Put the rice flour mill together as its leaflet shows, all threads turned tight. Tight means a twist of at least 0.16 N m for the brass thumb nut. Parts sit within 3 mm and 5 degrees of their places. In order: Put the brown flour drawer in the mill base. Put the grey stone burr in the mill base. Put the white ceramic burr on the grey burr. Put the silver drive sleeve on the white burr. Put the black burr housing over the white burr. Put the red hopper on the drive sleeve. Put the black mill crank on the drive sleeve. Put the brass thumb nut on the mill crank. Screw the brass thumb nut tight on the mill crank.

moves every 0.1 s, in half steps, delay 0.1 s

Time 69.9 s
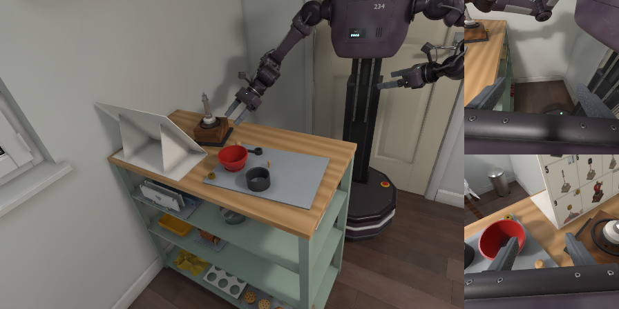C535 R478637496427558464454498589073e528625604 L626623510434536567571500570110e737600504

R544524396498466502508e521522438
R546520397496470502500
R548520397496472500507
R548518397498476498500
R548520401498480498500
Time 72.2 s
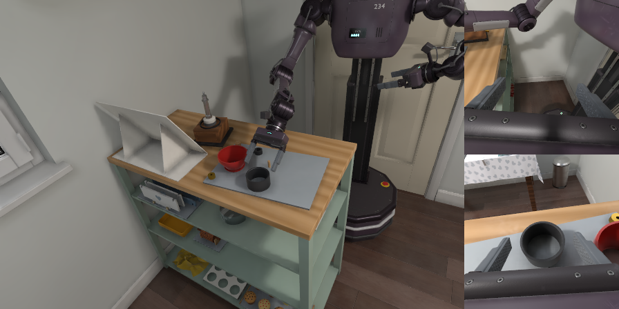C535 R499656443451558435420500560097e537628569 L627623510434535567571500570110e737600504

R489534489500500502500
R491534491
R491526493
R496512498
R500502502
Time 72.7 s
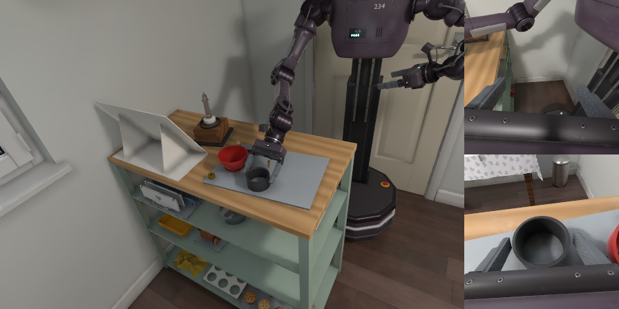C535 R496665439451558435420499560097e539627565 L627623510434535567571500570110e737600504

hold
R500498504500500500460
R500498504500500500460
R500500504500500500460
hold
R500498502500500500460
R500498502500500500460
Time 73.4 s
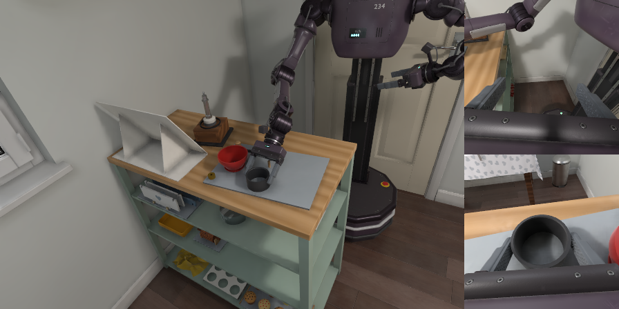C535 R496666439451558435420499560082e539627565 L627623510434535567571500570110e737600504

R500498502500500500490
R500498502498500500490
R500498502498500500490
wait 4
R500476504
R499452508500502500500e498500500
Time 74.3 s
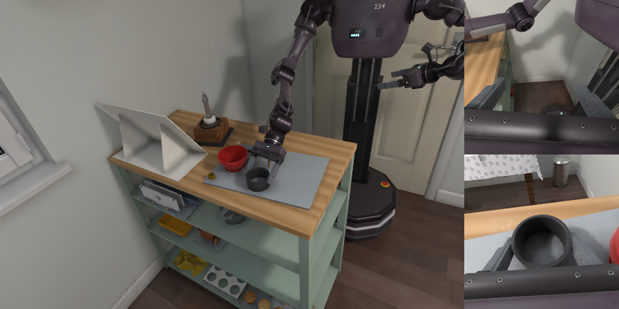C535 R496665439451557435420500560081e539627565 L627623510434535567571500570110e737600504

R498428518500506498500e495500507
R498416534500508498500e490500515
R488410551498510498500e487502527
R478418566498512498500e488504535
R469426575498514500500e490504537
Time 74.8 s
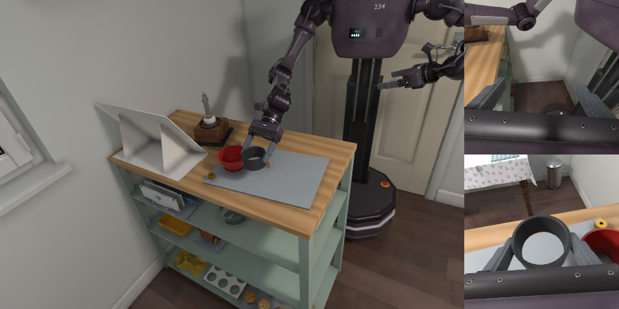C535 R495645448447558438424501565081e536628570 L627623510434535567571500570110e737600505

R461434580498516500500
R454440581498516500500
R452442581498516500500
R450444581500516500500
R448446583500514500500
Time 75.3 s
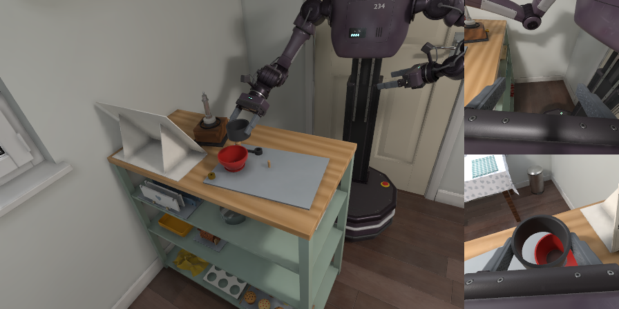C535 R483628469439557445434502575081e534629581 L626623510434535567571500570110e737600504

R448448583498514500500
R448452585498514500500e513512512
R448454585500514502500e513512506
R448454585500514502500
R450456587500514502500
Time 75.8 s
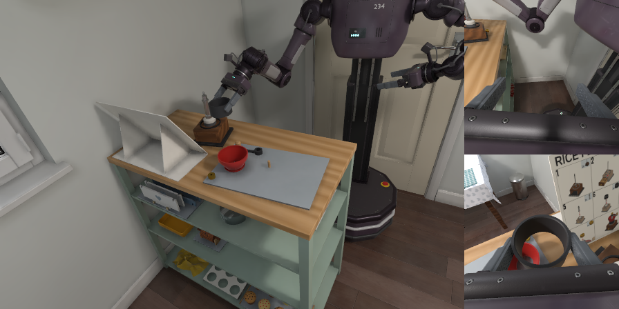C535 R470617489433557452443503582081e538633586 L626623510434535567571500570110e737600504

R451458591500512502500
R455462592502512500500
R457466594502512500500
R461472594502512502500
R467480591502510502500
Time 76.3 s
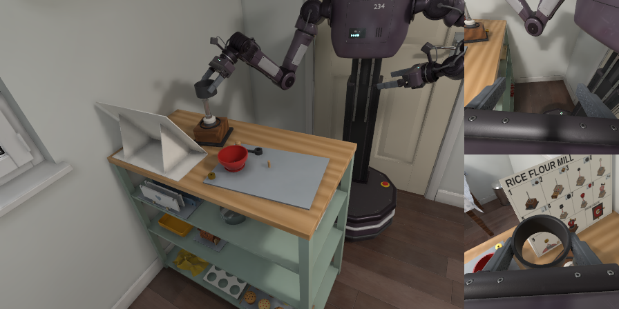C535 R455606516427557461454501589081e542635583 L626623510434536567571500570110e737600504

R477496576504510500500
R485508557502508500500
R492520533
R498526514500502500500
R502518504
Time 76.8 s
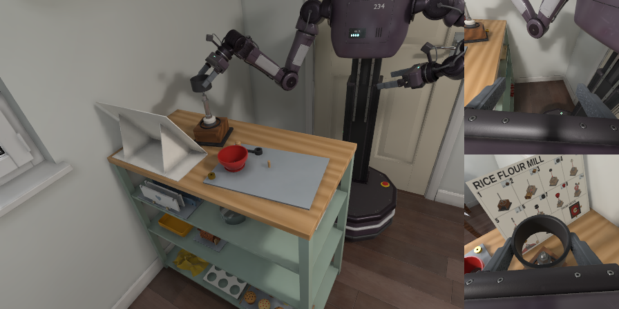C535 R450608531425557467459500591081e545637584 L626623510434536566571500570110e737600504

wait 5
R504496502
hold
hold
R502498500
hold
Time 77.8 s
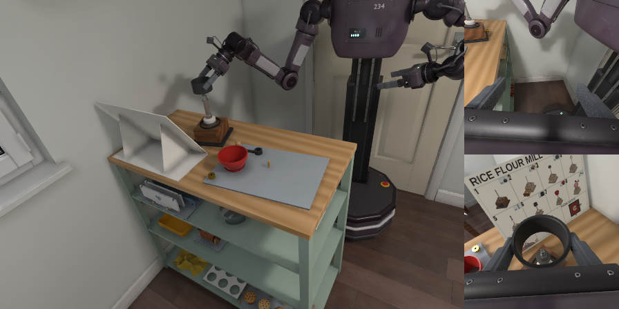C535 R450609531425557467460499592081e546638586 L626623510434536567571500570110e737600504

R502498502
R502500502
R502504500
R502520500
R502540502
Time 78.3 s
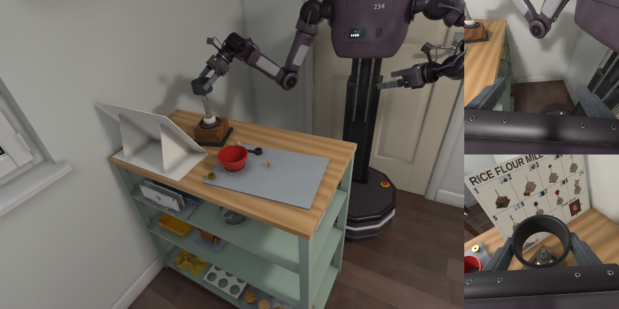C535 R450610531425557467460499592081e546638587 L626623510434536567571500570110e737600504

R502560502
R502570502
R502574504
R502574502
R502574502
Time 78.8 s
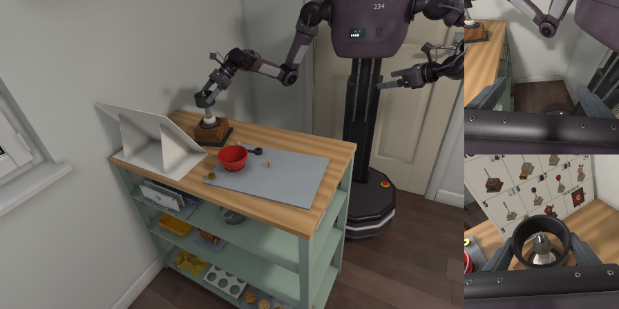C535 R450627531425557467460499592081e549639603 L626623510434536567571500570110e737600504

R502572502
R504562502
R504550502e504494521
R502532502e503498508
R502520500e500498504
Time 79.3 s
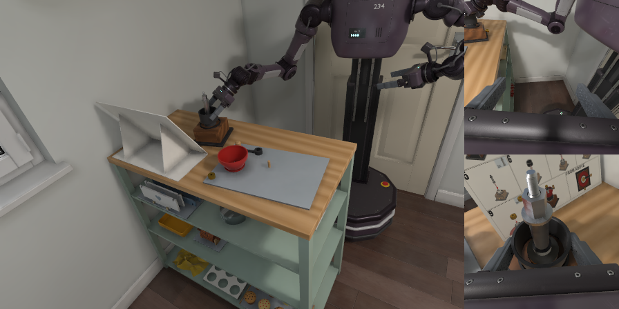C535 R450645531425557467460499592081e550636615 L626623510434536566571500570110e737600504

R502510500e498498504
R502508502e498498502
R502504502e498500500
Re498500500
hold
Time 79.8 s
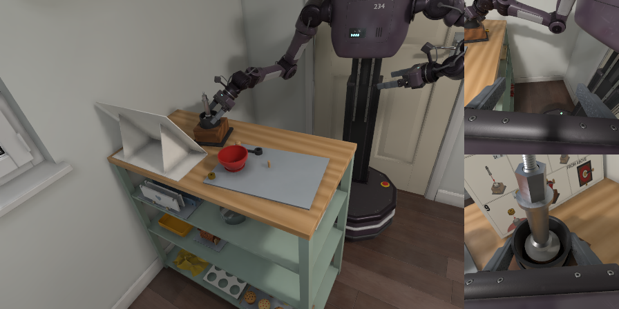C535 R450649531424557467460499592081e550636616 L626623510434536566571500570110e737600504

R502502502
R502502502500500500512
hold
R502498502
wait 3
R517484508
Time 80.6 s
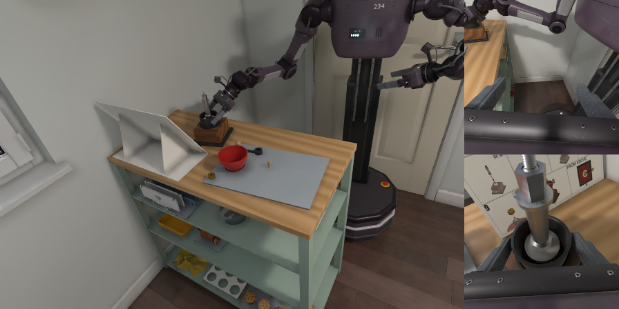C535 R450649531425557467460499592093e550636616 L626623510434536567571500570110e737600504

R533472514
R552470522e532504524
R563476527500500500495e541502533
R562484521502494502500e539500531
R554488504506486503484
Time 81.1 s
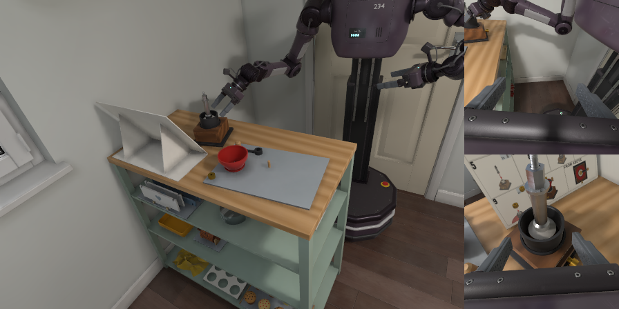C535 R462643536425557467459499591093e557637621 L627623510434536567571500570110e737600504

R554496472510478503500
R557500442511470505478
R553506420513466506500e471494493
R547512407513466508489e458496477
R538514400513466508500
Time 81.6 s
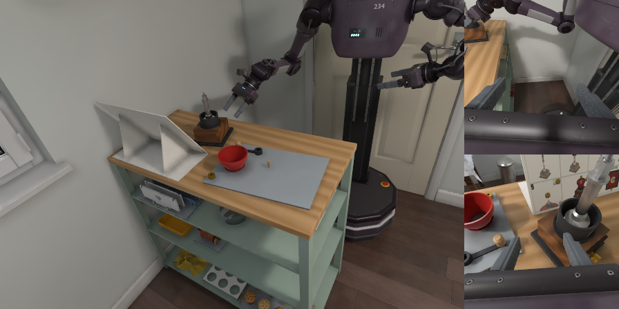C535 R477643522432557455438488578059e557635624 L627623510434536566571500570110e737600504

R532516397511464507489e444494457
R528516397509464505500
R528518397509464505488e453496438
R530518397510464503500e458496429
R532516399510464501500e462494425
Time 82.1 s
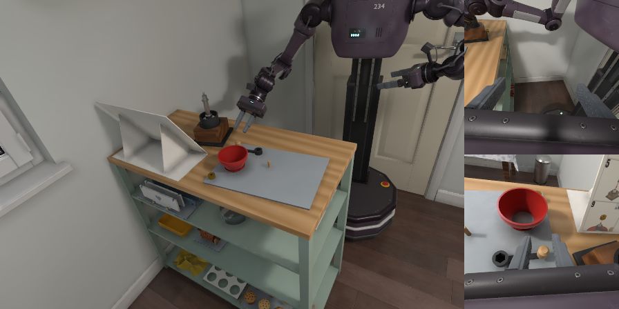C535 R485649493446559441418476551032e543634612 L626623510434536566571500570110e737600504

R531516407508466501500
R527516419508470501500
R519518440506476499500e480490445
R510516463504484498497e476484467
R502508486e482486484
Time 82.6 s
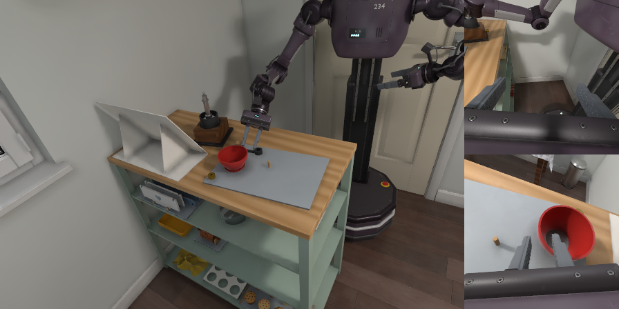C535 R492654471462564433407472526032e535632594 L627623510434535567571500570110e737600504

R500500498
hold
hold
hold
hold
hold
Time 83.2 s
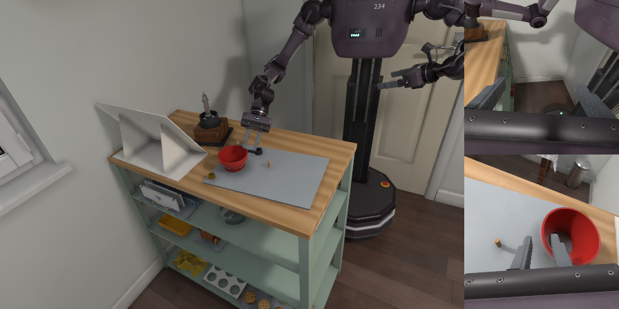C535 R492655470463564433407472524029e533630593 L627623510434536567571500570110e737600504

hold
R500498504
hold
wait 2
R495508491
R488518483
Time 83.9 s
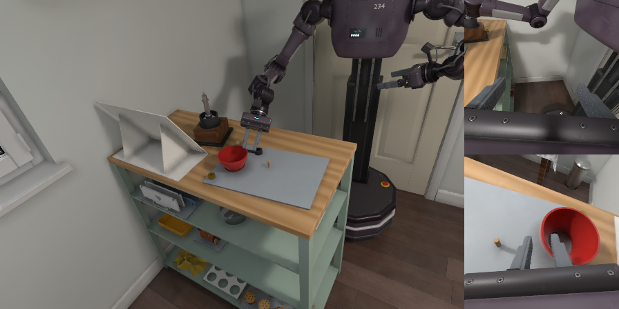C535 R492655470463564433407472524029e533630593 L627623510434536567571500570110e737600504

R487522476
R487522476
R488520481e486486478
R491516487e484484484
R494506495
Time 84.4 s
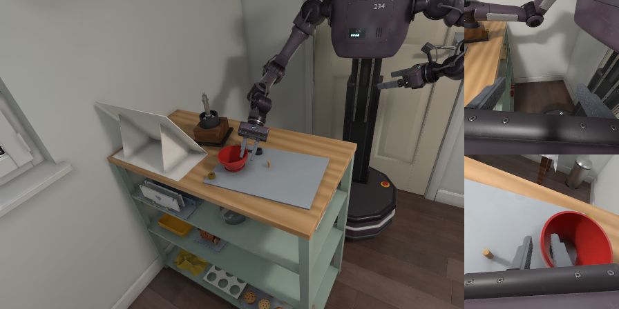C535 R488661464463565433407472524029e531628587 L626623510434535567571500570110e737600504

R498500500
hold
R502498502500498500471
hold
hold
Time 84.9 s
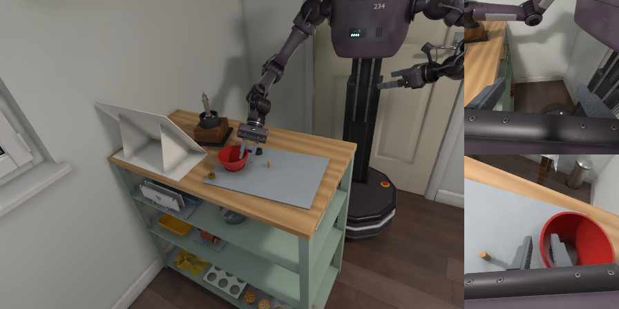C535 R488662463464565433407472523029e530627587 L627623510434536567571500570110e737600504

hold
hold
hold
hold
hold
R500476504500504500500
